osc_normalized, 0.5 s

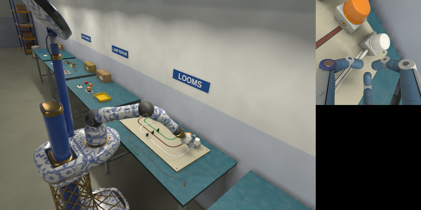R 687 -309 80, 68 -11 -72, 22 -92 34, 21, tips 0 -20 133, 14 8 131, -18 9 133. Base. Camera -325 -1015 1022, 59 66 -46, 77 -64 6

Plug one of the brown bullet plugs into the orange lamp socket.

[-0.277, -0.191, 0.117, 0.015, 0.041, -0.566, 0.68, 0.000, 0.000, 0.000, 0.007, 0.006, -0.001, 0.007, 0.004, -0.005, 0.000, 0.000, 0.000]
